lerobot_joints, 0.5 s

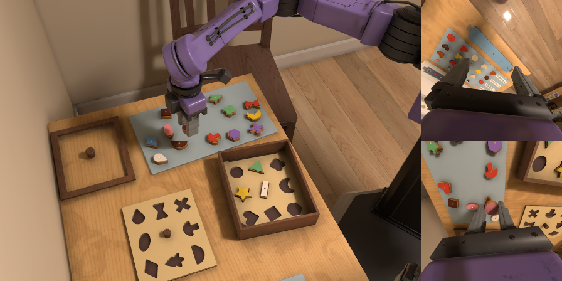R joints 109 92 75 91 -53 -114 60, 426 -571 897, 0 -1 -100, 39 92 -1, 30. L joints 132 -9 36 53 9 -99 65, 581 4 1028, 0 0 -100, 0 100 0, 94. Torso joints 669. Base. Camera 921 -141 1694, -49 -36 -80, -59 81 0
{"right_j1.pos": 109.1, "right_j2.pos": 91.7, "right_j3.pos": 74.6, "right_j4.pos": 91.2, "right_j5.pos": -53.2, "right_j6.pos": -114.5, "right_j7.pos": 60.5, "right_grip.pos": 32, "left_j1.pos": 131.5, "left_j2.pos": -8.7, "left_j3.pos": 36.4, "left_j4.pos": 53.1, "left_j5.pos": 8.7, "left_j6.pos": -98.8, "left_j7.pos": 64.6, "left_grip.pos": 100, "t1.pos": 668.9, "forward.pos": 0.0, "left.pos": 0.0, "turn_left.pos": 0.0}

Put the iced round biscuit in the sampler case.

{"right_j1.pos": 109.0, "right_j2.pos": 90.8, "right_j3.pos": 72.8, "right_j4.pos": 110.0, "right_j5.pos": -53.3, "right_j6.pos": -111.6, "right_j7.pos": 80.9, "right_grip.pos": 26, "left_j1.pos": 131.6, "left_j2.pos": -8.7, "left_j3.pos": 36.4, "left_j4.pos": 53.2, "left_j5.pos": 8.7, "left_j6.pos": -98.6, "left_j7.pos": 64.6, "left_grip.pos": 100, "t1.pos": 668.9, "forward.pos": 0.2, "left.pos": 0.0, "turn_left.pos": 0.0}
